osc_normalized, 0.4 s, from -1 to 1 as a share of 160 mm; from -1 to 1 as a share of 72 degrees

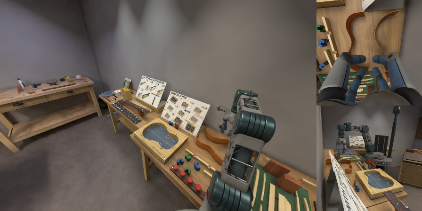R 473 -402 192, 0 1 -100, -23 -97 -1, 32, tips 0 -26 158, 25 0 157, 0 26 158, -25 0 157. Base. Head -9 31. Camera 29 148 712, 85 -14 -52, -16 -99 0

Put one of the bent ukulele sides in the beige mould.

[0.153, -0.274, -0.260, -0.003, -0.004, -0.499, 0.60, 0.000, 0.000, 0.000, 0.000, 0.000, 0.000, 0.000, 0.000, 0.000, 0.000, 0.000, 0.000, 0.000, 0.000, 0.000, 0.000, 0.000]
